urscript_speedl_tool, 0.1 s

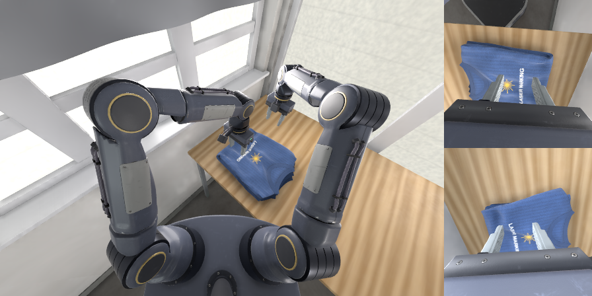R 251 533 547, -1 100 -2, 69 -1 -73, 54. L 65 532 378, 5 100 0, -69 3 72, 53. Base. Head 0 54. Camera 754, 0 81 58, 100 0 0

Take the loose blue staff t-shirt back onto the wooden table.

speedl(in_tool([0.014, 0.058, -0.004, 0.00, 0.00, 0.00]), a=5) # right
rq_move(129) # right
speedl(in_tool([0.024, -0.062, 0.002, -0.08, 0.07, -0.01]), a=5) # left
rq_move(130) # left
set_base([0.000, 0.000, 0.00])
set_head([0.00, 0.00])
